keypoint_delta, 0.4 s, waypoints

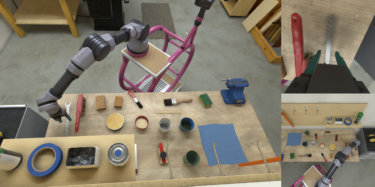R -448 964 354, 0 100 0, -98 0 -20, 49. Camera 1010, 4 86 51, 100 -5 0

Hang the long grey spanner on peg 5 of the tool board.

R500533497
